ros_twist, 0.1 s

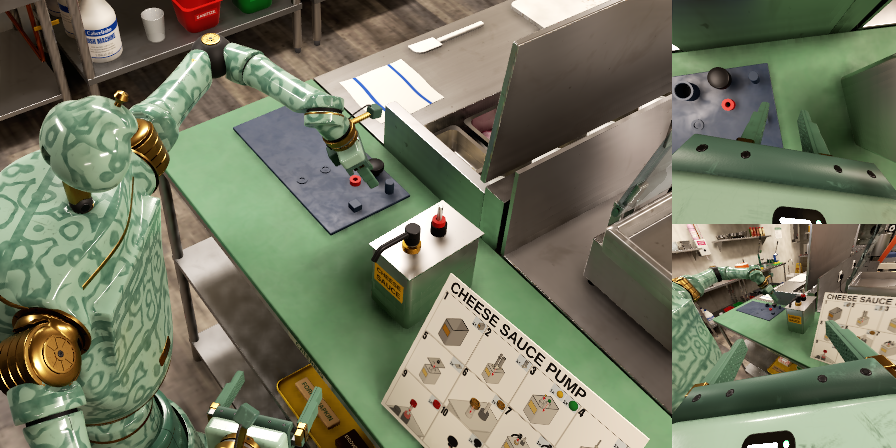R 436 -249 351, 17 97 -19, 98 -16 11, 110. L 484 451 137, 43 16 -89, 35 -94 0, 41. Base. Camera 641 -960 1450, -11 69 -72, 99 15 -1

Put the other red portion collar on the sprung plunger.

right_twist: {linear: {x: 0.000, y: 0.000, z: 0.000}, angular: {x: 0.00, y: 0.00, z: 0.00}}
right_gripper: {position: 0.110}
left_twist: {linear: {x: -0.138, y: 0.163, z: -0.105}, angular: {x: 0.02, y: -0.05, z: 0.42}}
left_gripper: {position: 0.041}
cmd_vel: {linear: {x: 0.000, y: 0.000}, angular: {z: 0.00}}
